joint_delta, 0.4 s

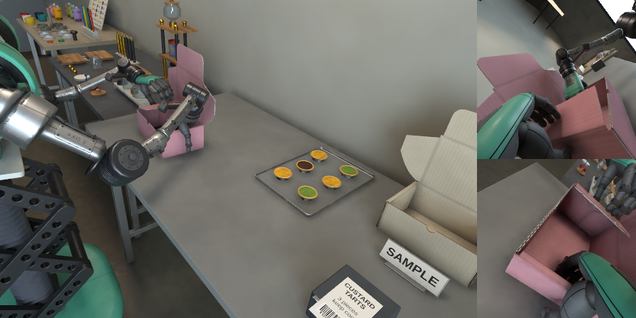R joints 54 21 -40 80 64 -89 -52, 533 -76 23, 0 -18 -98, 3 98 -18, 48, tips 15 15 124, 21 78 125, 4 78 125, -13 79 122, -27 81 109. L joints 27 23 -3 93 93 -73 -63, 536 127 102, 20 -60 -78, -28 72 -63, 49, tips 15 -14 125, 21 -78 125, 4 -79 126, -12 -79 122, -28 -81 110. Torso joints 216. Base. Camera 118 -959 594, 50 68 -54, 82 -56 5

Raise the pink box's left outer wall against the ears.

R499496489490487506499505t500502500i500513500m500500500r500500500l500500500 L545533420529406474364499t501498499i500500500m500501499r500500500l500500500 B500500500
